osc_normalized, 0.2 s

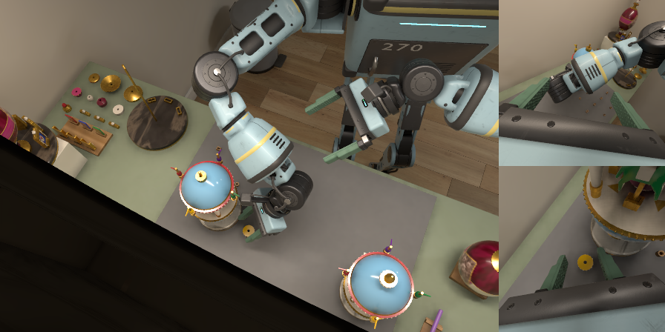R 537 -395 58, 28 -57 -77, -90 -44 0, 54. L 397 -232 345, 33 -80 -49, -93 -38 -1, 110. Base. Camera 791 -258 1051, -39 -14 -91, -14 99 -9

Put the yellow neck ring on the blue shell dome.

[-0.007, -0.002, -0.002, 0.000, -0.005, -0.005, 0.02, 0.000, 0.000, 0.000, 0.000, 0.000, 0.000, -1.00, 0.000, 0.000, 0.000]
